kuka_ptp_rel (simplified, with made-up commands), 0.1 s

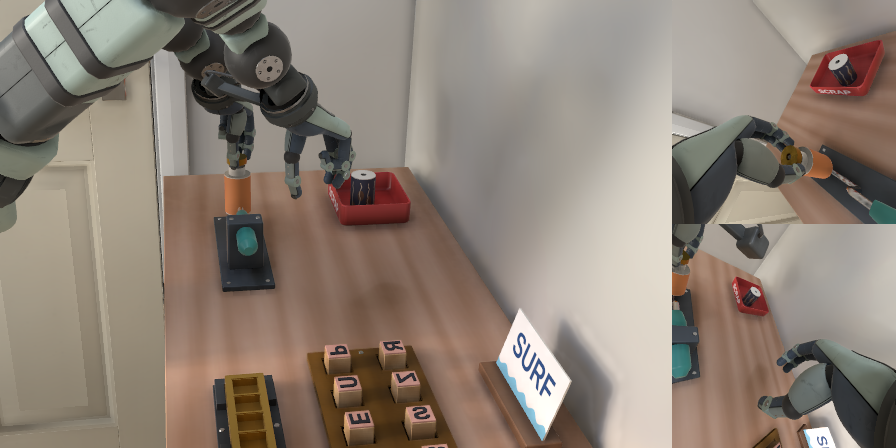R joints 150 43 41 131 48 5 -20, 456 -188 993, 0 0 -100, 98 18 0, 45, tips 13 10 104, 20 68 105, 5 68 105, -9 33 56. L joints 138 -14 44 104 61 -19 59, 478 61 938, 0 0 -100, -68 -73 0, 26, tips 13 -21 105, 20 -58 106, 5 -61 106, -8 -34 55. Torso joints 688. Base. Camera -70 -1038 1415, 50 75 -43, 84 -54 3

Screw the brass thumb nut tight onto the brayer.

R: GRIP(44.9)
L: PTP_REL {A1 1.42, A2 3.74, A3 -0.74, A4 5.08, A5 -4.91, A6 7.53, A7 -8.48}
L: GRIP(7.7)
L: SET_thumb({thumb_x 1.1, thumb_y -8.9, thumb_z -2.7})
L: SET_index({index_x -1.0, index_y 5.3, index_z -0.9})
L: SET_middle({middle_x 0.0, middle_y 4.3, middle_z -1.0})
L: SET_ring({ring_x 0.0, ring_y 0.0, ring_z -2.8})
